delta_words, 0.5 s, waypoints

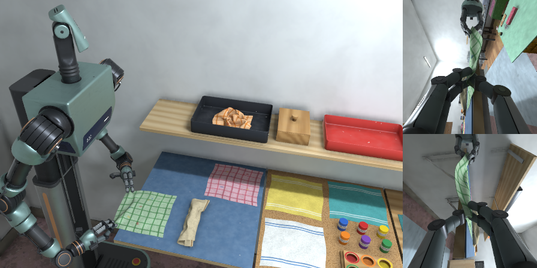R -350 1186 1034, 69 2 72, 3 -100 -1, 0, tips 0 -7 146, 12 4 148, -12 3 147. L -313 1187 1249, 28 2 -96, -4 100 1, 0, tips 0 6 146, 12 -4 147, -12 -3 148. Base. Camera 1975, 1 56 83, 100 -2 0

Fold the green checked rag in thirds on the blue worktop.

R left 31 up 18 near 7 tipaway 0t500518490i500485493m500487493 L left 23 up 18 near 9 cw 1 tipright 1t500482490i500513493m500515492 B500500500
